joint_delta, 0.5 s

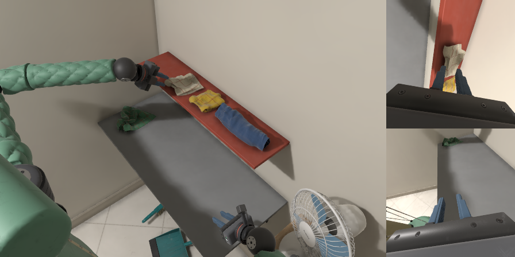R joints 63 47 -86 122 -84 33 -36, 581 37 156, -6 84 -53, 100 7 0, 28. L joints 85 94 -83 124 57 -49 -45, 692 585 386, 79 5 -61, 61 3 79, 24. Torso joints 748. Base. Camera 208 -330 1164, 39 57 -72, 82 -57 0

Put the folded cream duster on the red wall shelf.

L504485512482549458464496 B500500500
